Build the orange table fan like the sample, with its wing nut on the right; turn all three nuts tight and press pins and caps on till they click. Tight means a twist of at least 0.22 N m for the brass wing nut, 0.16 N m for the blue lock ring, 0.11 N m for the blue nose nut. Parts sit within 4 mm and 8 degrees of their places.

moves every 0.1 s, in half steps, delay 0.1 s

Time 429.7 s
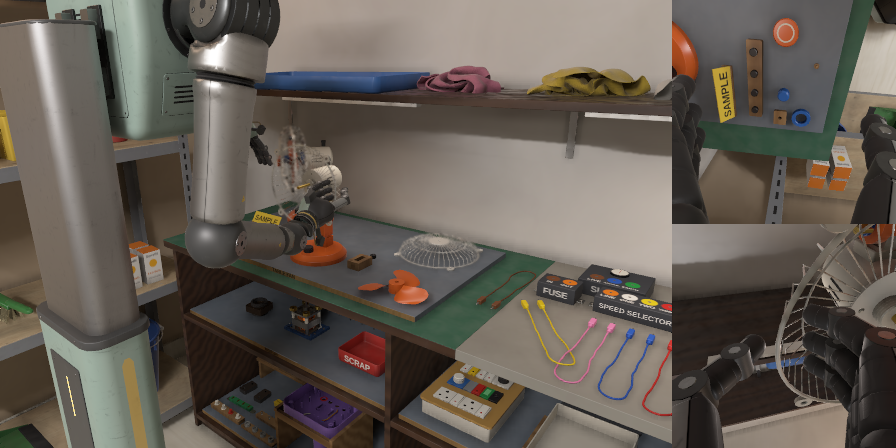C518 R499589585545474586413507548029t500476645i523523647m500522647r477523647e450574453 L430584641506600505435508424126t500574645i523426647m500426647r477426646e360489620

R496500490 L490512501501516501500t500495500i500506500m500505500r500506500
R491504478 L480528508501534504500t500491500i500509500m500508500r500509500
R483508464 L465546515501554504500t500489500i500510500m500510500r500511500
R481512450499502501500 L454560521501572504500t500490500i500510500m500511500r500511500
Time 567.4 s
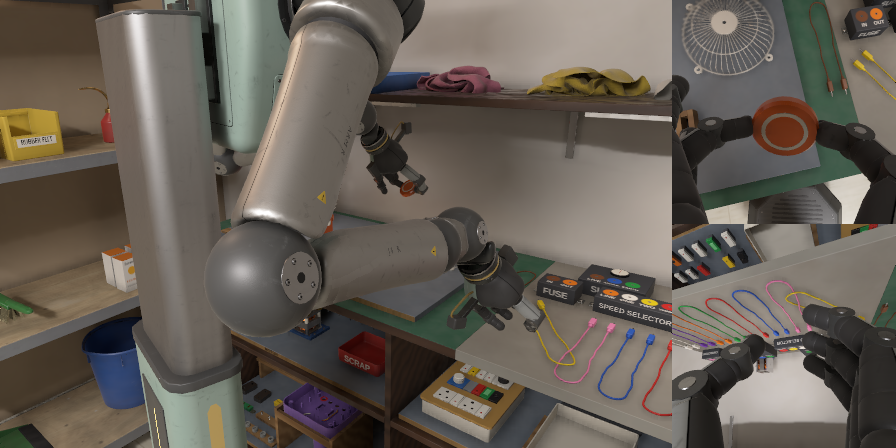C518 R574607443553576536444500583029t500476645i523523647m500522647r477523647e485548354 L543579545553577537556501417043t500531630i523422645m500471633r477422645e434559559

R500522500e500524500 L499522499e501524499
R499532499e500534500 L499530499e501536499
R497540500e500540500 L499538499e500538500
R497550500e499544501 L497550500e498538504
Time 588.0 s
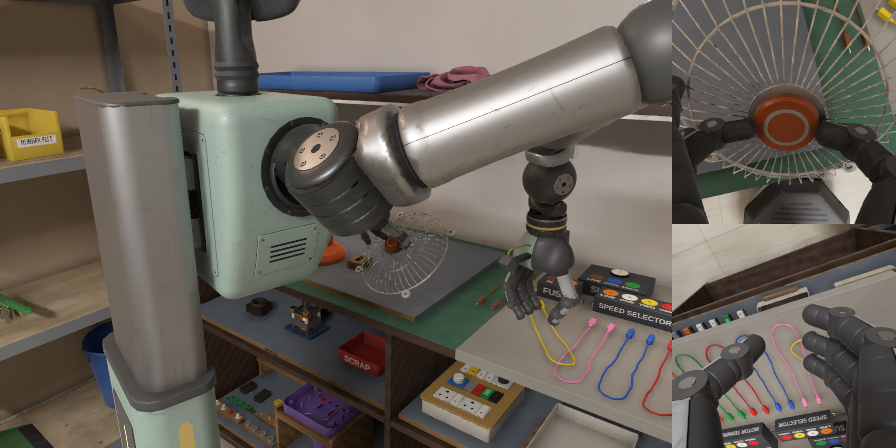C518 R581608444508600505442500581029t500476645i523523647m500523647r477523647e571503371 L527608532552577537557500418042t500532630i523419644m500473631r477421645e425616531

B443486507
B449487506
B457489505
B468492504
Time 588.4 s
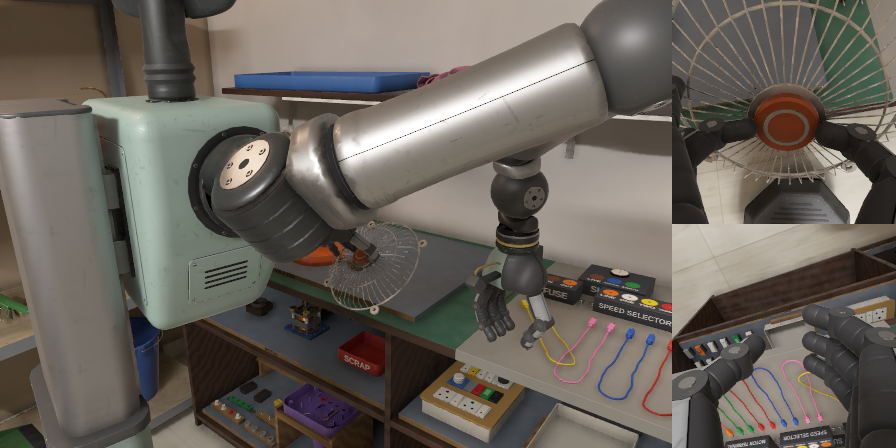C518 R567608429507600505440500580029t500476645i523523647m500523647r477523647e560503360 L512609516552577538559500419042t500532630i523419644m500473631r477421645e412616517

R500500503 B481495503
B494498503
B500500512
R501500504 Lt500486495m500525484 B501501527
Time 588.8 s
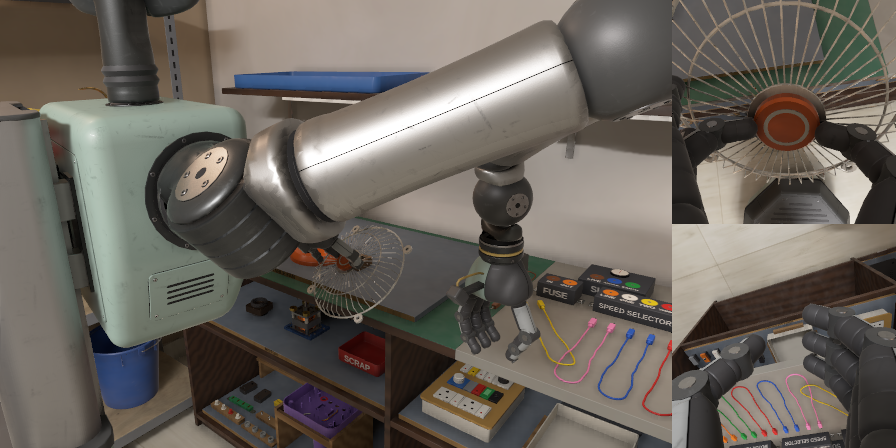C518 R560608423508600505439500580029t500476645i523523647m500522647r477523647e555503353 L504608509551577539560500420042t500532630i523419644m500473631r477421645e405616509

B500500543
B499499556
B499499565
B499500569
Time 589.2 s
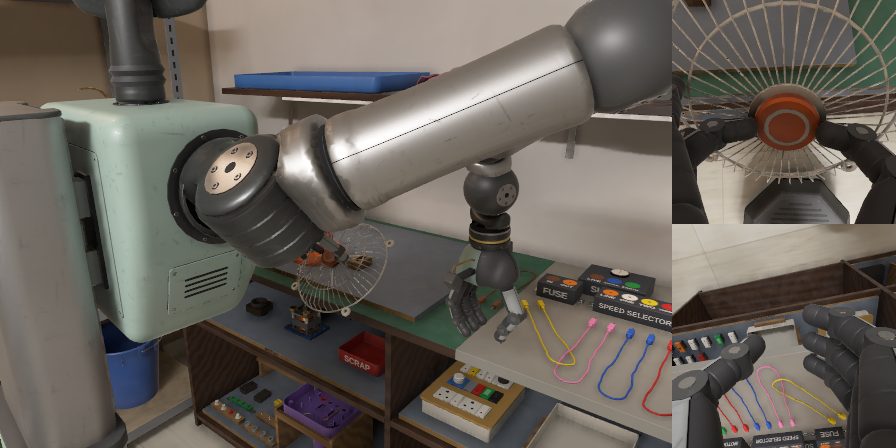C518 R558608442507600506429500570029t500476645i523523647m500523647r477523647e563503375 L490609520545577545571500429042t500533630i523419644m500473630r477421645e389616504

B499500570
B499500567
B500499559
B500499547
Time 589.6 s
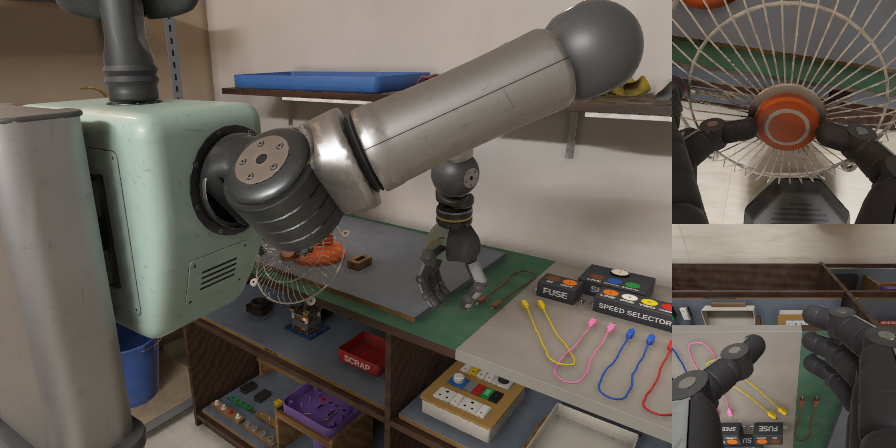C518 R549608468505600507416500554029t500476645i523523647m500523647r477523647e567503402 L467609530535577553583500445042t500533630i523419644m500473630r477421645e372616493

B500500534
B500500518
hold
hold
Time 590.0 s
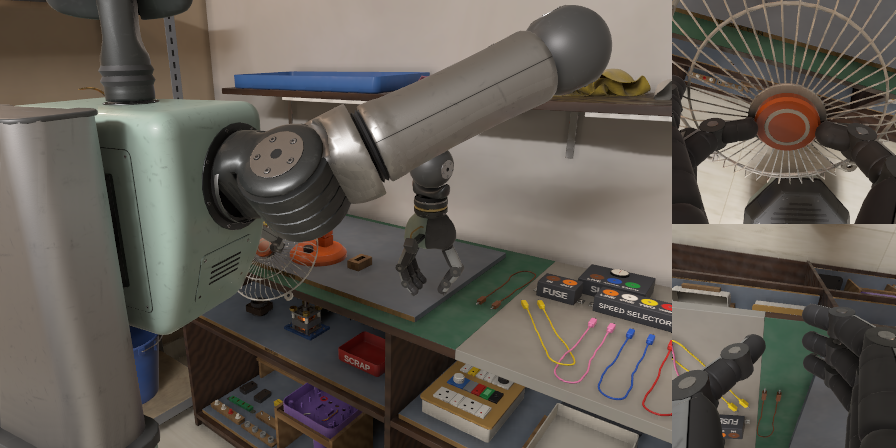C518 R544608477505600508412501547029t500476645i523523647m500523647r477523647e568503411 L457609532531577556588500452042t500533630i523419644m500473630r477421645e366616489

hold
B501500500
B502500500
B502499501
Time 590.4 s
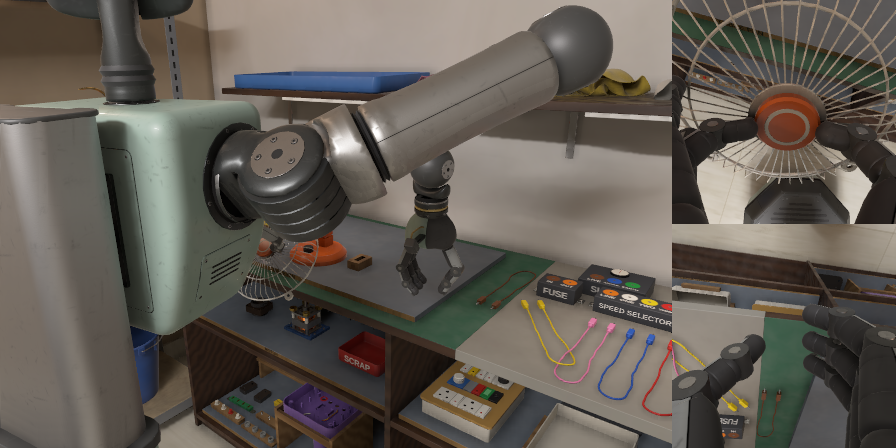C518 R544608477504600508412500547029t500476645i523523647m500522647r477523647e568503411 L457609532531577556588500452042t500533630i523419644m500473630r477421645e367616490

B502499501
B503499501
B504499500
B504499500
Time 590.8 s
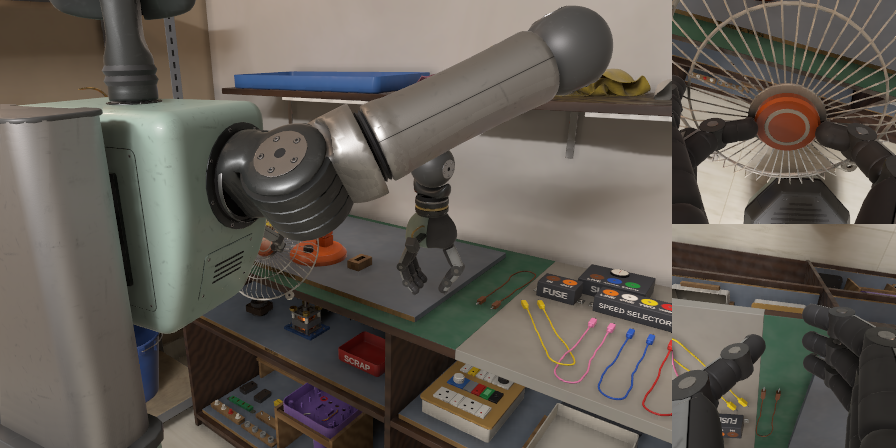C518 R545608478504600508412500547029t500476645i523523647m500523647r477523647e569503412 L457609533530577556588500452042t500533630i523419644m500473630r477421645e367616490

B503499501
B503499501
B504499501
B505499501
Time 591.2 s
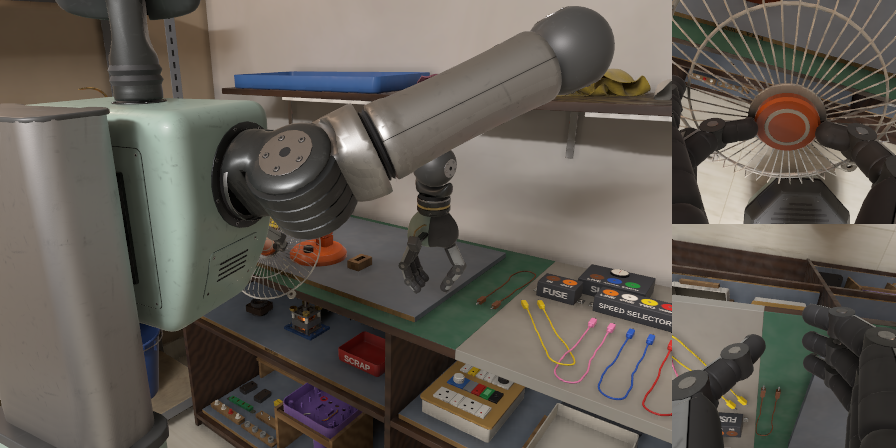C518 R546608480504600508412500547029t500476645i523523647m500523647r477523647e570503413 L458609534530577556588500453042t500533630i523419644m500473630r477421645e368616491

B505499501
Lt500485495m500524483 B505499501
B505499501
B505499502
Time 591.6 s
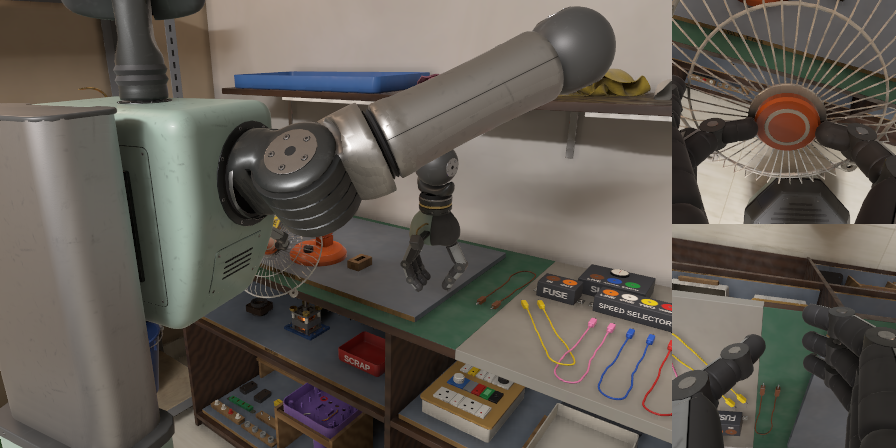C518 R547608482504600508411500546029t500476645i523523647m500523647r477523647e571503415 L459609536530577556588500453042t500533630i523419644m500473630r477421645e369616493

B505498502
B505498501
B505499501
B506499501
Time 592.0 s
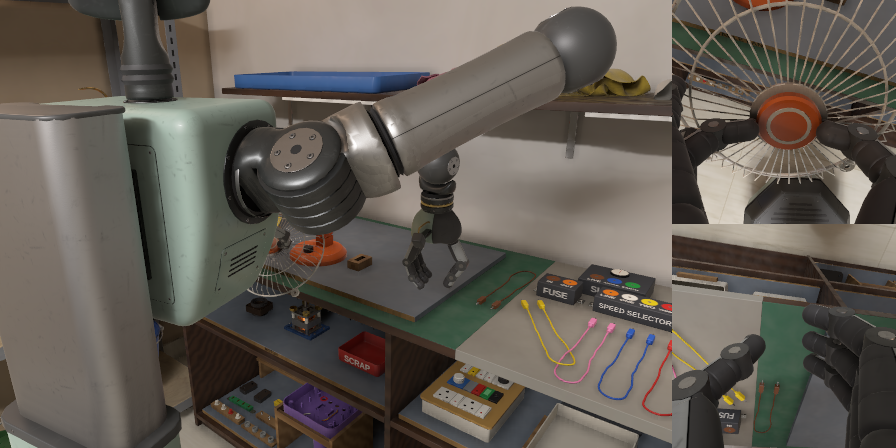C518 R548608484504600508411500546029t500476645i523523647m500523647r477523647e573503418 L460609538530577557588500453041t500533631i523420644m500474629r477421645e371616494

B506499501
B505499501
B505499502
B505498502
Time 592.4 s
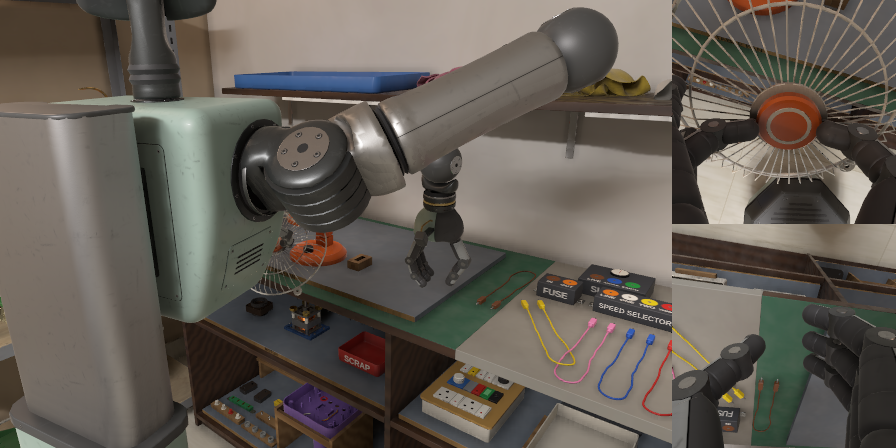C518 R550608486504600508411500546029t500476645i523523647m500523647r477523647e574503420 L462609540530577557588500453041t500533631i523420644m500474629r477421645e372616496

B505498501
B504499501
B504499501
B504499501
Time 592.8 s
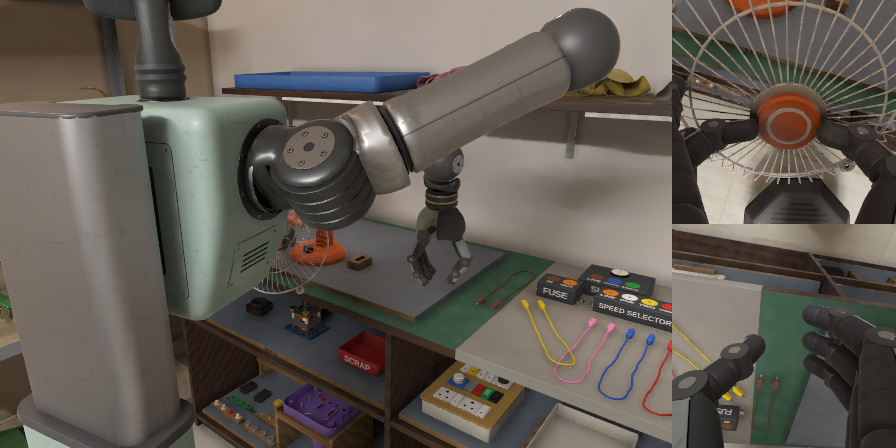C518 R551608488504600508411500545029t500476645i523523647m500523647r477523647e576503423 L463609542529577557589500454041t500533631i523420644m500474629r477421645e373616497

B504499501
B504499501
B504499501
B503499500
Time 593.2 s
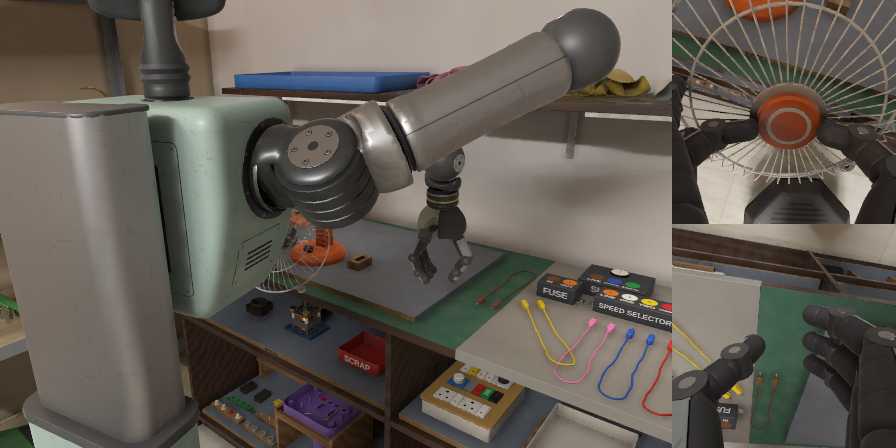C518 R552608490504600508411500545029t500476645i523523647m500523647r477523647e577503424 L463609543529577557589500454041t500533631i523420644m500474629r477421645e374616498

B503499500
hold
B502500501
B502500501
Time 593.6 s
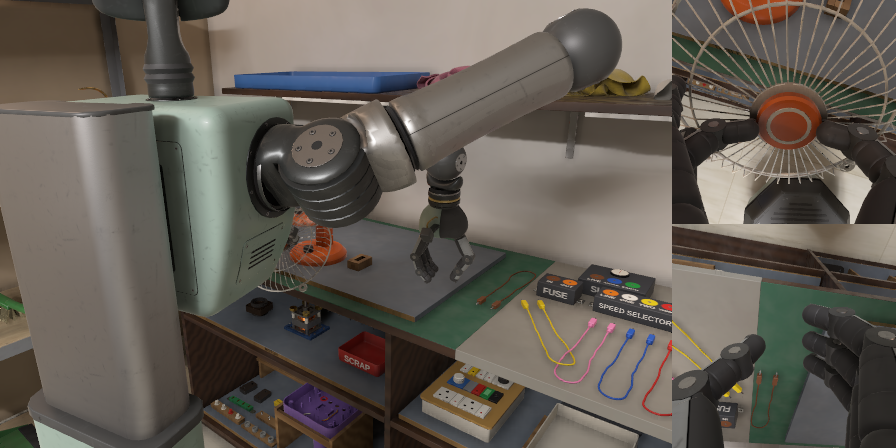C518 R553608491504600508411500545029t500476645i523523647m500523647r477523647e578503425 L464609544529577557589500454041t500533631i523420644m500474629r477421645e375616499

hold
hold
Lt500484494m500523486 B501499500
hold
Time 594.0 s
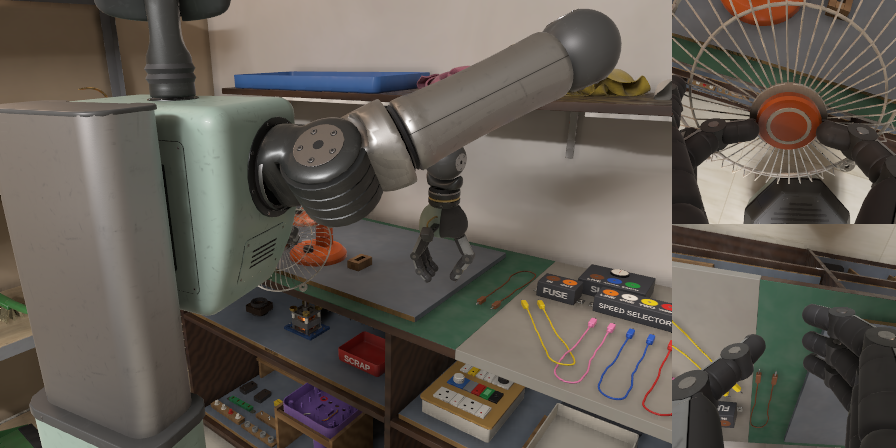C518 R553608491504600508411500545029t500476645i523523647m500522647r477523647e578503426 L464609544529577557589500454041t500533631i523420644m500474629r477421645e375616500

hold
hold
B501500500
B502500501
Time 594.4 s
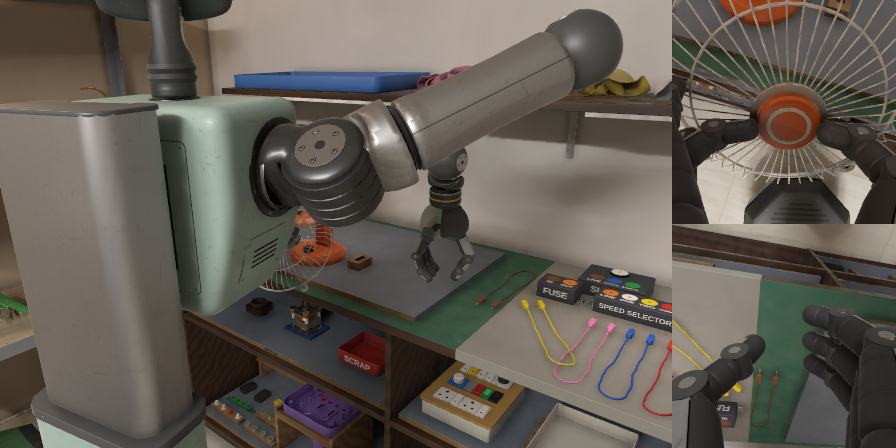C518 R553608492504600508411500545029t500476645i523523647m500523647r477523647e579503426 L465609545529577557589500454041t500533631i523420644m500474629r477421645e375616500

B503499501
B504499501
B504499501
B504499501
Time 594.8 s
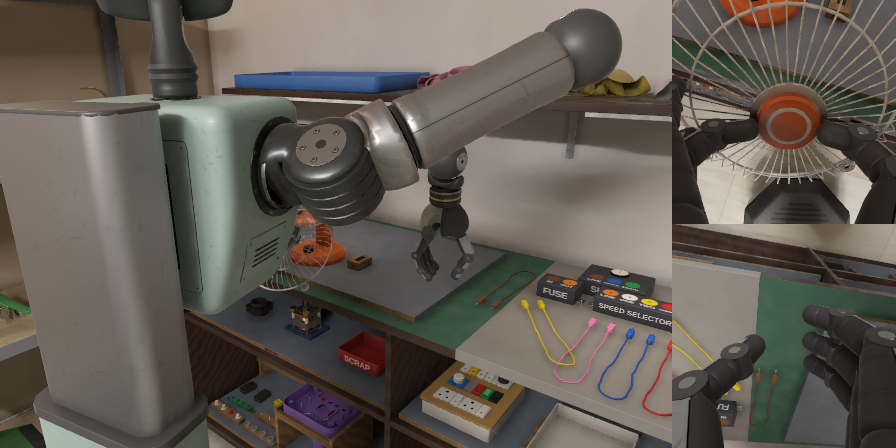C518 R554608493504600508411500545029t500476645i523523647m500523647r477523647e579503427 L465609545529577557589500455041t500533631i523420644m500474629r477421645e376616500

B504499501
B505499501
B505499501
B505498501
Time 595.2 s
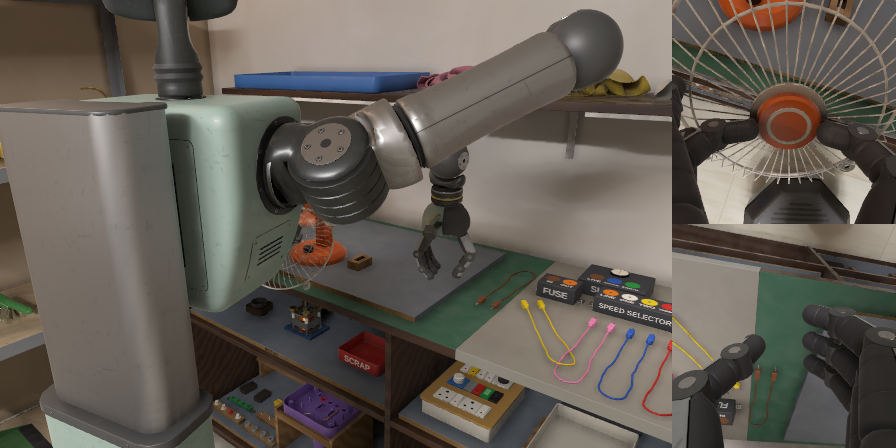C518 R555608495504600508410500544029t500476645i523523647m500523647r477523647e581503429 L466609547529577557589500455041t500533631i523420644m500474629r477421645e377616502

B505498501
B505499501
B505499501
B505499501
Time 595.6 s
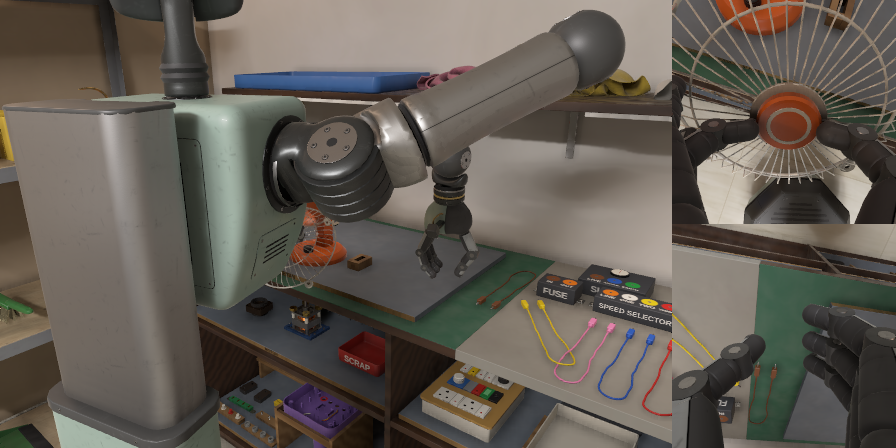C518 R556608496504600508410500544029t500476645i523523647m500523647r477523647e582503431 L467609549529577557589500455041t500533631i523420644m500474629r477421645e378616503

B505499502
B505499501
B504499501
B504499501
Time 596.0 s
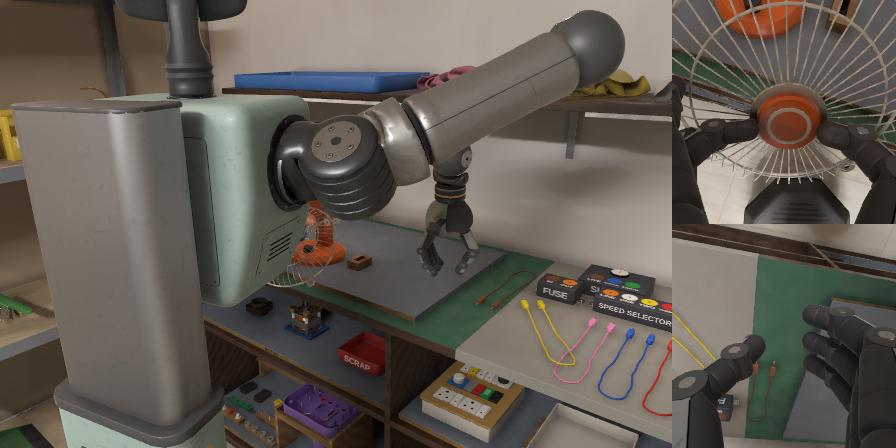C518 R557608499504600508410500544029t500476645i523523647m500523647r477523647e584503434 L468609551528577557590500455041t500533631i523420644m500474629r477421645e380616505

B503499501
B503499501
B503499501
hold
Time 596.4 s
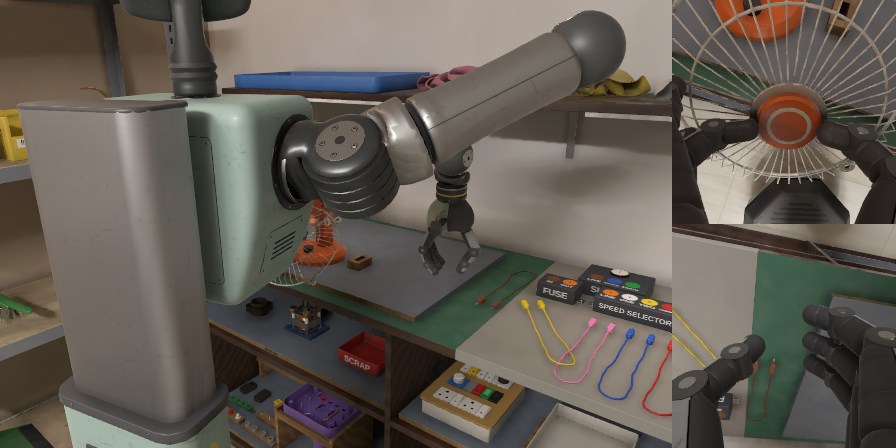C518 R558608500504600508410500543029t500476645i523523647m500523647r477523647e584503435 L469609552528577557590500456041t500533631i523420644m500474629r477421645e380616505

B501500500
hold
hold
hold
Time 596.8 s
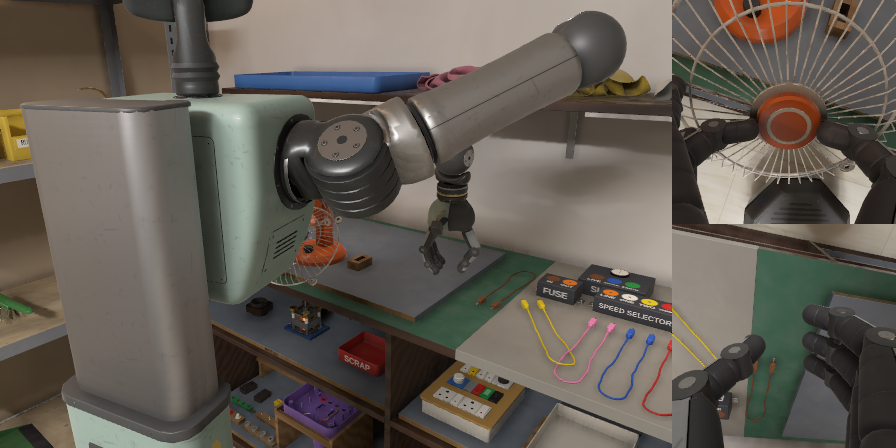C518 R558608501504600508410500543029t500476645i523523647m500523647r477523647e585503435 L469609552528577557590500456041t500533631i523420644m500474629r477421645e380616506

hold
L493500507508508503500
L485502516517520506500
L473504527529530511500
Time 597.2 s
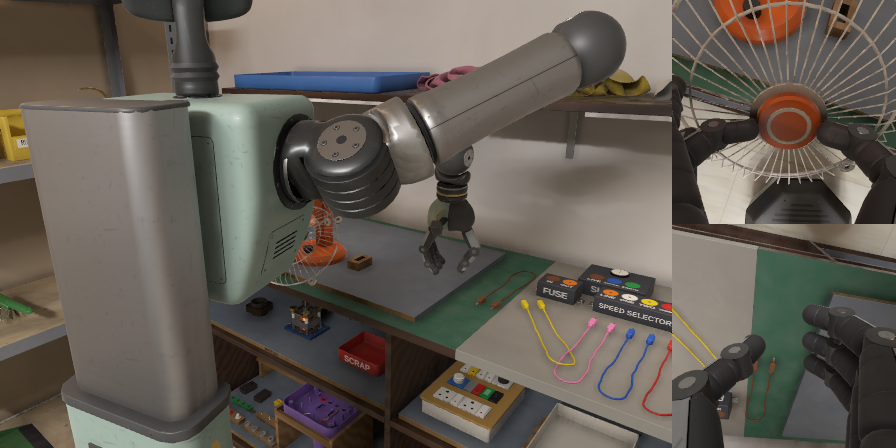C518 R558608501504600508410500543029t500476645i523523647m500522647r477523647e585503435 L468609553529575559588504452041t500533631i523420644m500474629r477421645e376615505

L469506534538536514500
L472506531536532513500
L479504525528526510500
L484502520525522510500e428434536
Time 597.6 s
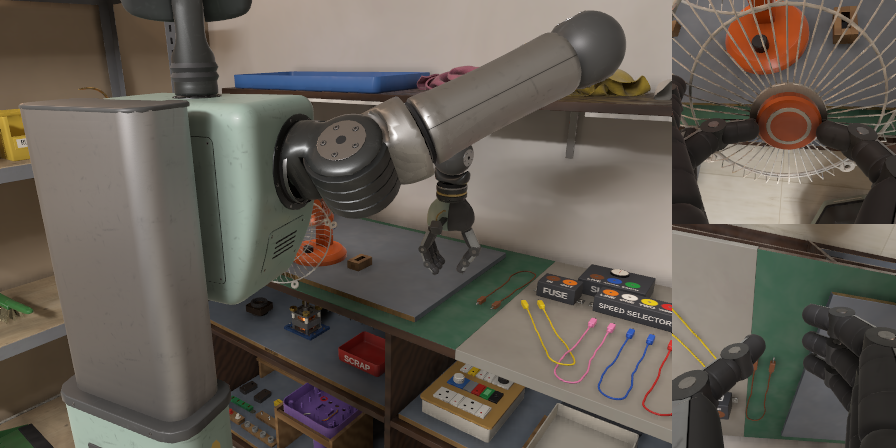C518 R558608501504600508410500543029t500476645i523523647m500523647r477523647e585503435 L463610560538563568573525436041t500533631i523420644m500474629r477421645e358608503

L488502516524520508500e421388591
L485502519522516509500e440378601
L482504516519512509500e471426554
L484502515519512509500e484470512
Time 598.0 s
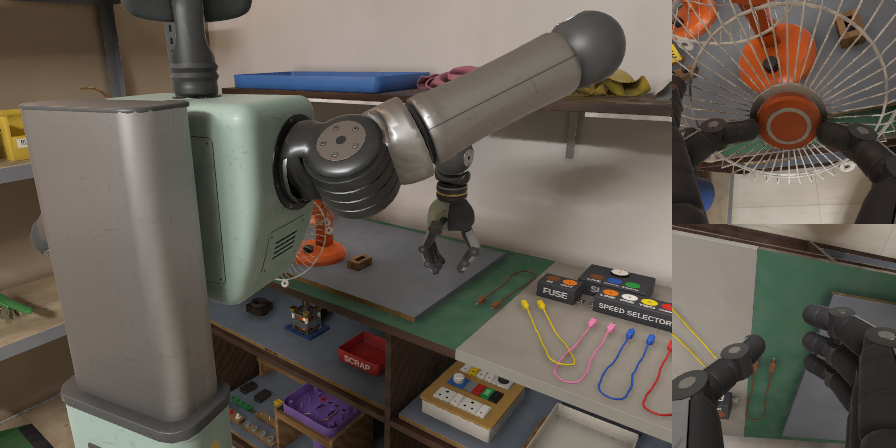C518 R558608501504600508410500543029t500476645i523523647m500523647r477523647e585504435 L460611565544554572561541432041t500533631i523420644m500474629r477421645e346587519

L487500512519512509500e486490491
L488498514524514511500t500484493m500522487e485492489
L488492522536520516500
L490484531546524520500
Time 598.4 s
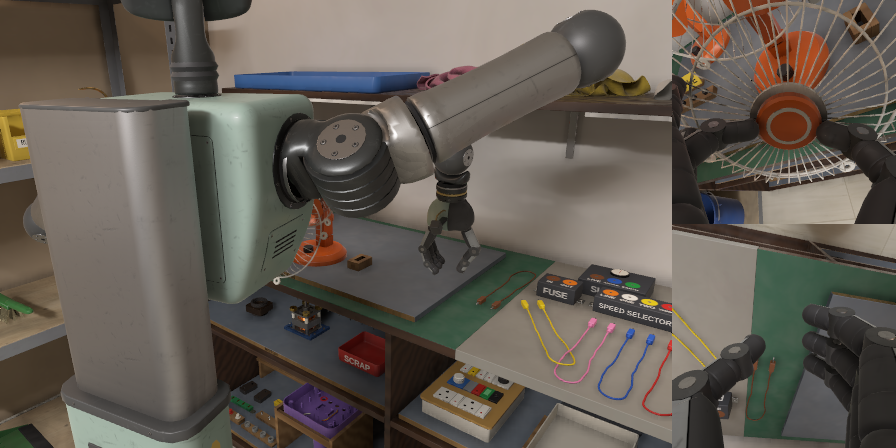C518 R558608501504600508410500543029t500476645i523523647m500523647r477523647e585503435 L458611568547547575552554434041t500533631i523420644m500474629r477421645e343585518

L496470531551524524500
L504460529554522526500
L510454526554518526500
L513450526555516525500
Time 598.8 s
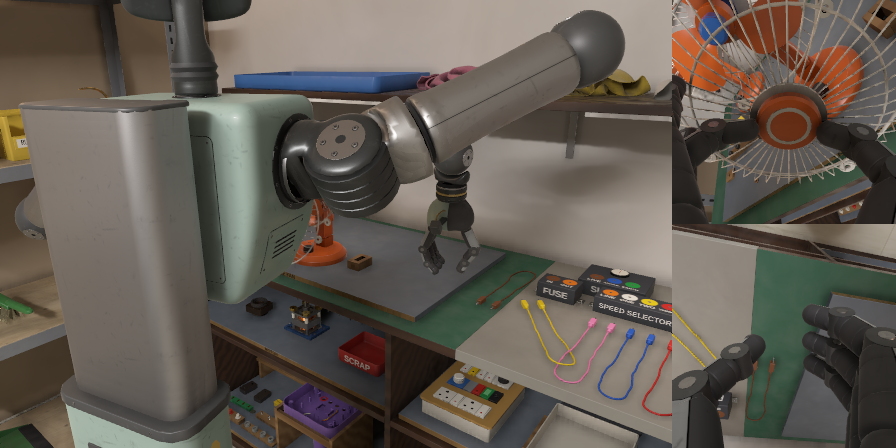C518 R558608501504600508410500543029t500476645i523523647m500523647r477523647e585503435 L458604576555524580526586456041t500533631i523420644m500474629r477421645e341583517

L514446525557512527500
L513448523554508526500
L511460517543506520500
L508472512531504513500
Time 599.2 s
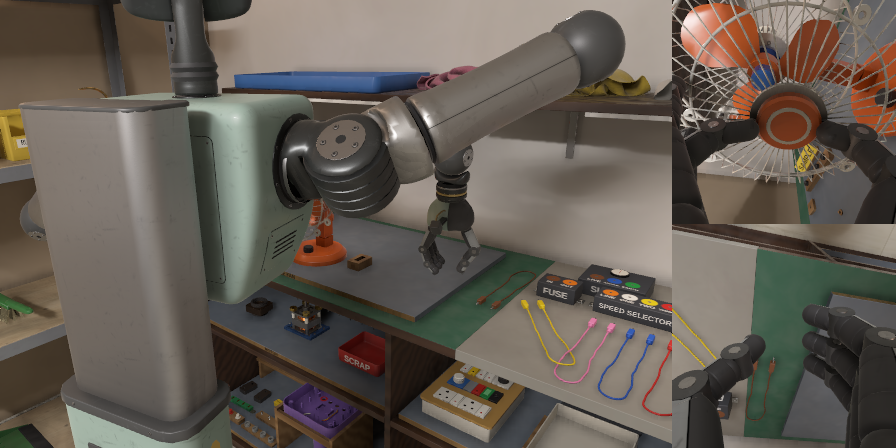C518 R558608501504600508410500543029t500476645i523523647m500523647r477523647e585503435 L460594581559505581508599488041t500533631i523420644m500474629r477421645e343584518

L504484504515502505500
L500494500504500502500
hold
hold
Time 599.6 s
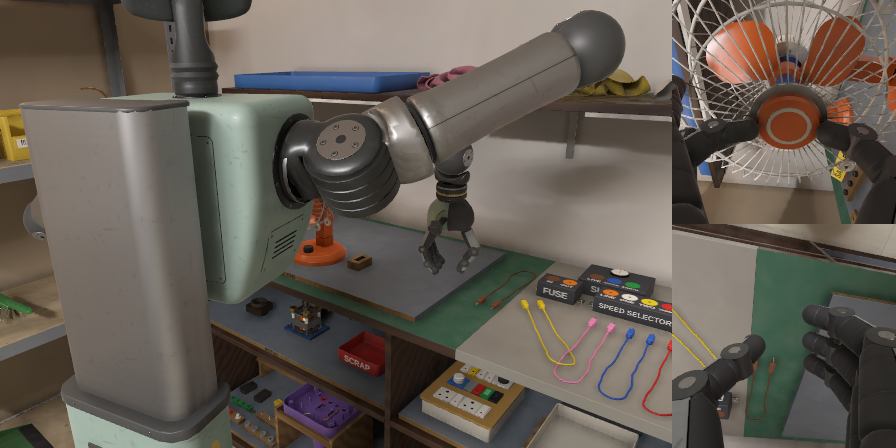C518 R558608501504600508410500543029t500476645i523523647m500523647r477523647e585503435 L462590583560497580502600502041t500533631i523420644m500474629r477421645e344584519

hold
hold
L500498497
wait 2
Rm500501500 L500498497
Rt500496500i500504500m500504500r500504500
Rt500492500i500507500m500508500r500507500
Rt500489500i500510500m500510500r500511500
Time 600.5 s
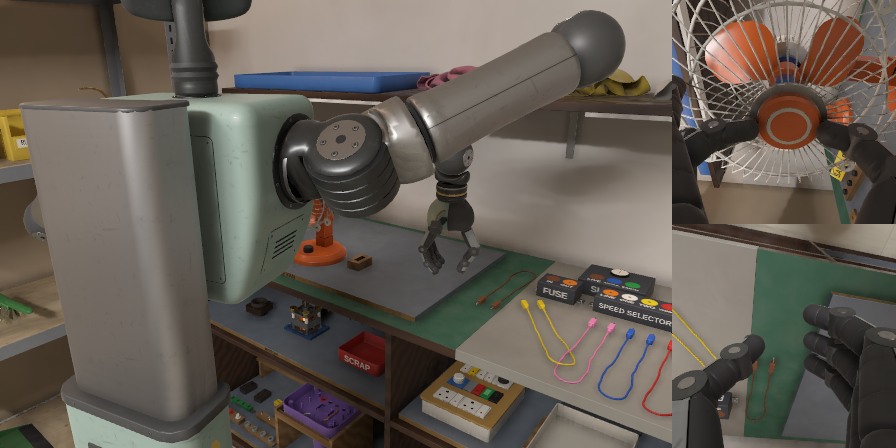C518 R558608501504600508410500543035t500473645i523526647m500526647r477526647e585503435 L462590583560497580502600502041t500533631i523420644m500474629r477421645e344585519

Rt500488500i500512500m500512500r500512500
Rt500487500i500512500m500512500r500512500
Rt500487500i500512500m500512500r500512500
Rt500487500i500512500m500512500r500512500
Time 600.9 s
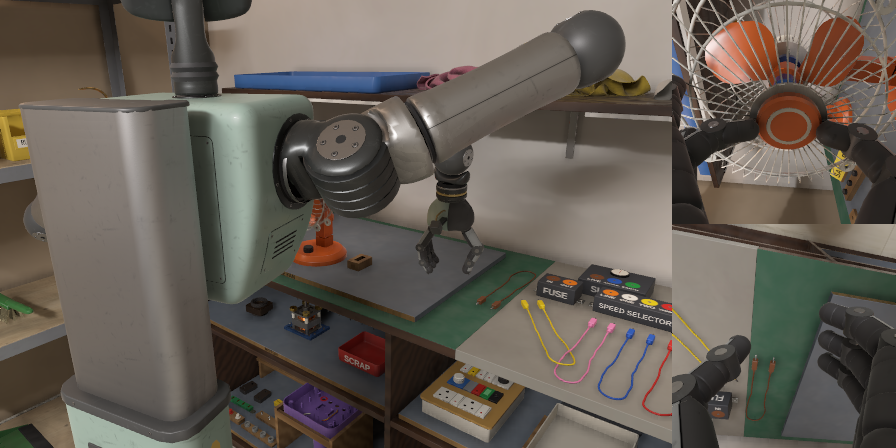C518 R558608501504600508410500543061t500460645i523539647m500539647r477539647e585503435 L462590583560497580502600502041t500533631i523420644m500474629r477421645e344585519

Rt500487500i500512500m500512500r500512500
Rt500488500i500512500m500512500r500512500
hold
hold
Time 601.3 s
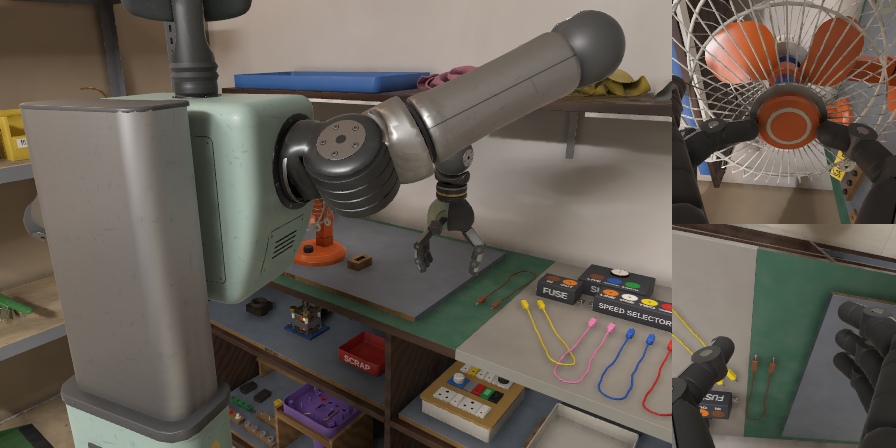C518 R558608501504600508410500543087t500447645i523552647m500552647r477552647e585503435 L462590583560497580502600502041t500533631i523420644m500474629r477421645e344585519

hold
hold
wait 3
B502504503
B506514512
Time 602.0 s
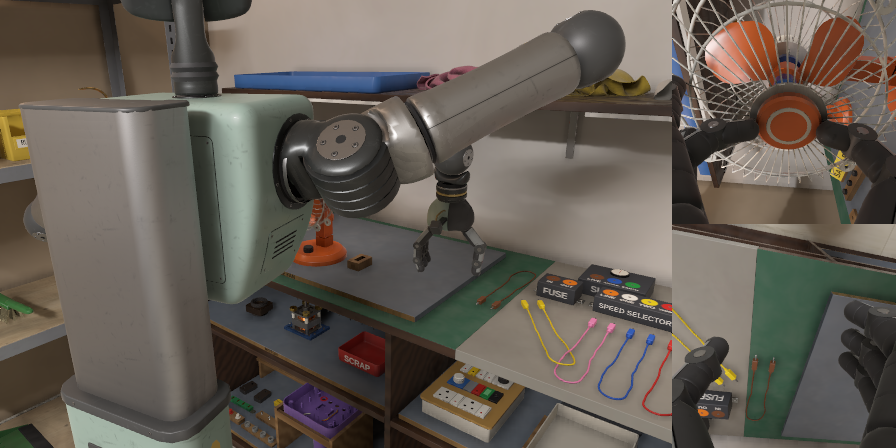C518 R558608501504600508410500543091t500445645i523554647m500554647r477554647e584503436 L462590583560497580502600502041t500533631i523420644m500474629r477421645e343585519

L497498500 B511527523
Lt500483492m500522488 B516539534
B520549542
B522555547
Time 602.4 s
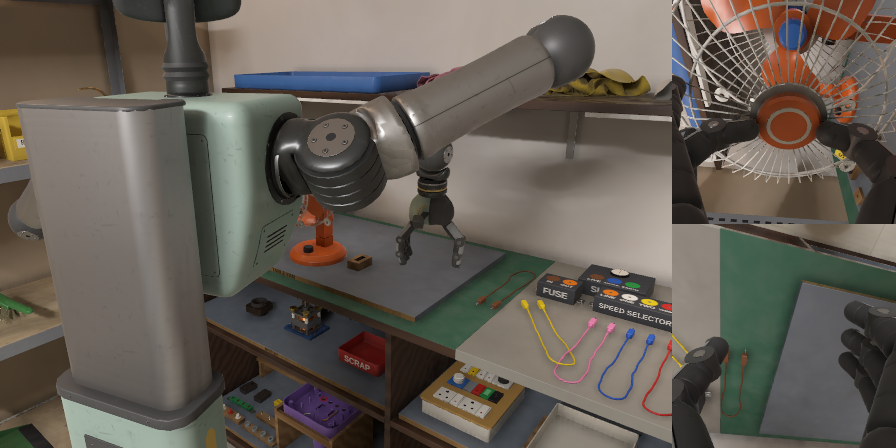C518 R547608515503600508407500538091t500445645i523554647m500554647r477554647e577503453 L446590591555497583501600502041t500533631i523420644m500474629r477421645e331585521

B522556548
B521553546
B518548542
B515539534
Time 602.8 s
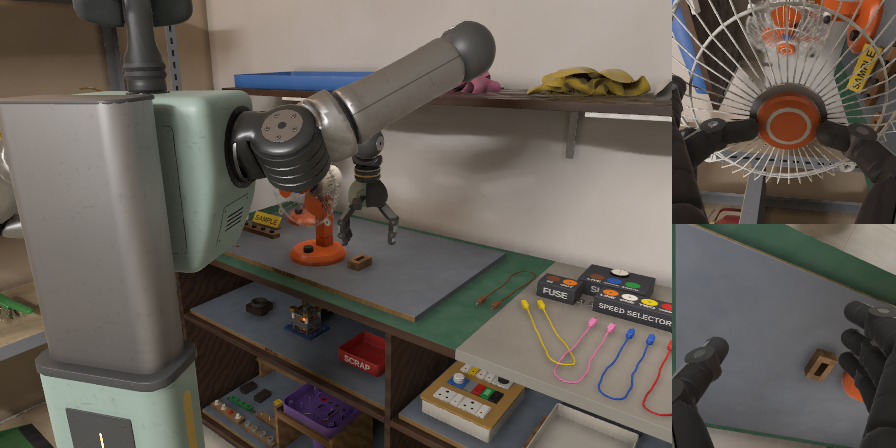C518 R515608548503600508403501524091t500445645i523554647m500554647r477554647e555503489 L404590609543497590501600502041t500533631i523420644m500474629r477421645e302585522

B511527524
B506514513
hold
hold
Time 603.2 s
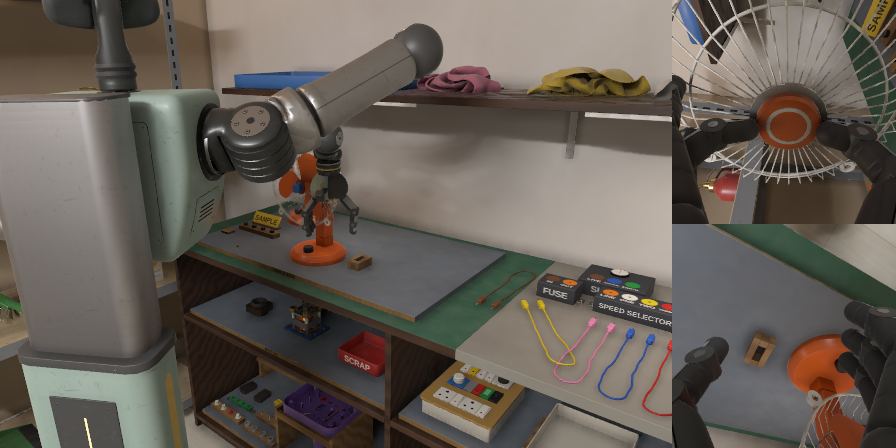C518 R496608563502600508401501517091t500445645i523554647m500554647r477554647e541503507 L380590615536497593502600502041t500533631i523420644m500474629r477421645e286585521

hold
hold
hold
hold
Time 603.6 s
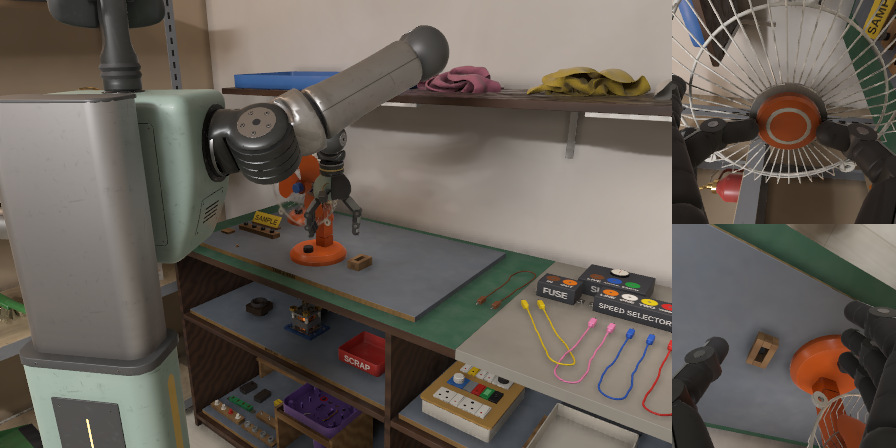C518 R498608562502600509401500517091t500445645i523554647m500554647r477554647e541503507 L382590614536497593501600502041t500533631i523420644m500474629r477421645e286585520

hold
hold
hold
hold
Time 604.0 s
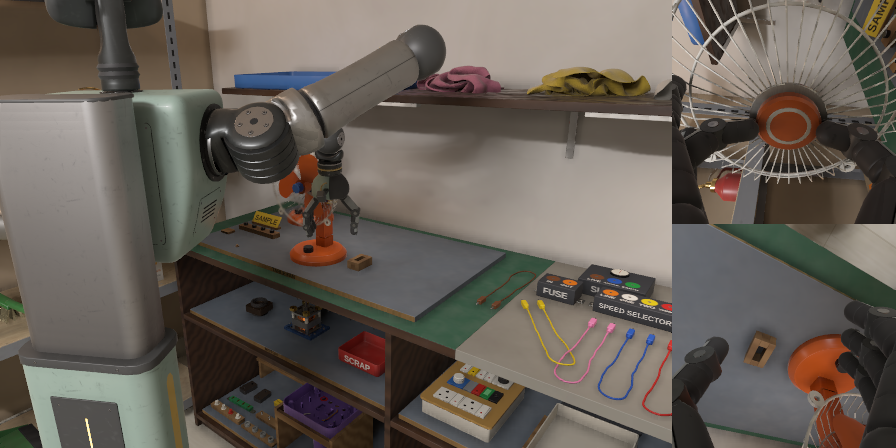C518 R497608562502600509401500517091t500445645i523554647m500554647r477554647e541503507 L382590615536497593501600502041t500533631i523420644m500474629r477421645e286585521

hold
R511490506501484501500
R525478512506464503500
R541466522511444506500
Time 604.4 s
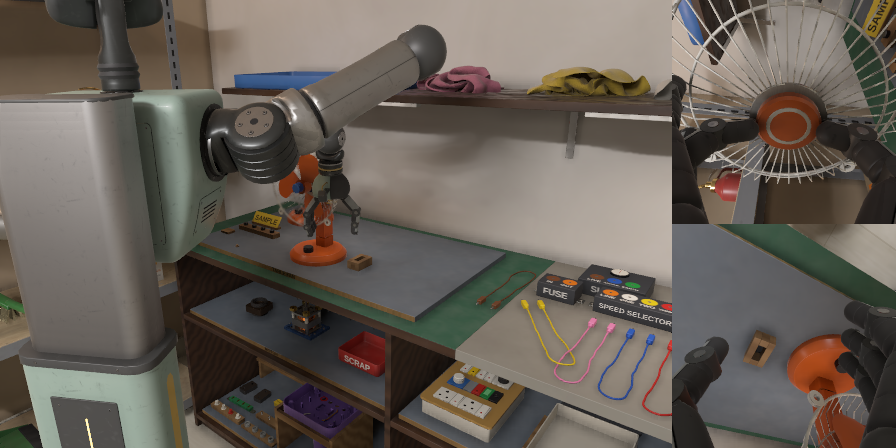C518 R498607564500600509400500508091t500445645i523554647m500554647r477554647e542503504 L381590615536497593501600502041t500533631i523420644m500474629r477421645e286585521

R551456529514428506500
R555454531515422505500
R557454532520420504500e520516454
R555454534523422501500e517514460
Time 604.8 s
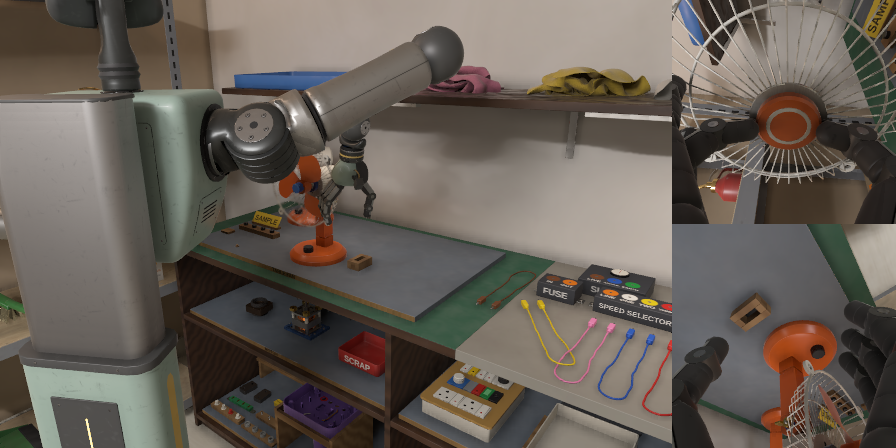C518 R509598570489598517410497457091t500445645i523554647m500554647r477554647e548506492 L382590614536497593501600502041t500533631i523420644m500474629r477421645e286585521

R554454532524422500500e511510471
R552454531527422497500
R548458526530424497500
R540462520531424496500
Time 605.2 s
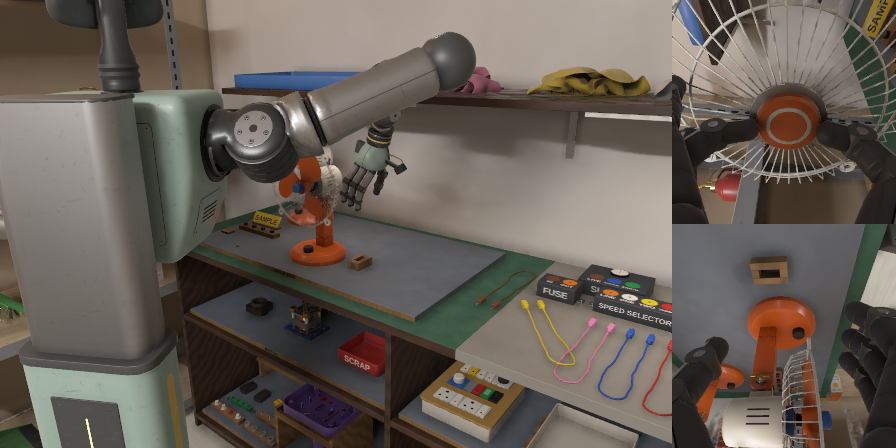C518 R519589577478595524442507419091t500445645i523554647m500554647r477554647e550507487 L382590615536497593501600502041t500533631i523420644m500474629r477421645e286585521

R535462517534424493500
R528466510536428492500
R521468505539428492500
R520470504542430489500
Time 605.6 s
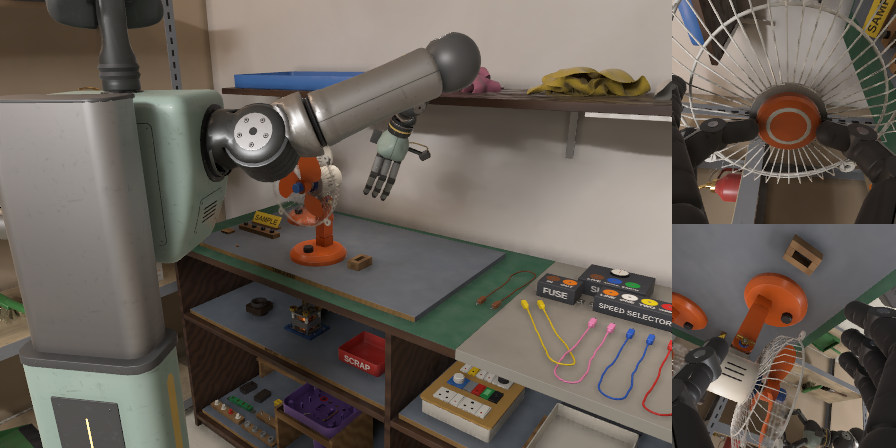C518 R527581581467589531494530405091t500445645i523554647m500554647r477554647e550508482 L382590615536497593501600502041t500533631i523420644m500474629r477421645e286585521

R517470506542434489500e506512486
R504476513540440490500
R488484522534450490500
R467490535527462491500
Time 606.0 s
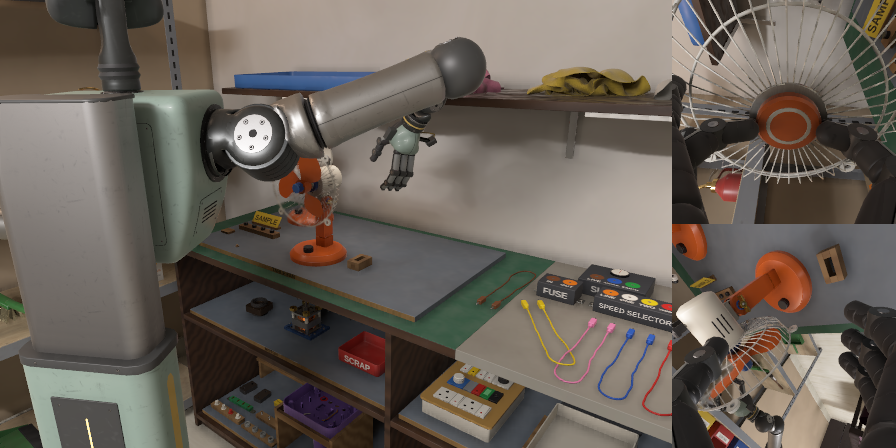C518 R530576583456582537540555426091t500445645i523554647m500554647r477554647e552510479 L382590614536497593501600502041t500533631i523420644m500474629r477421645e286585521

R446496547522474494500
R427504559514482495500
R415508567509490498500
R408510571507494499500 Lm500522489
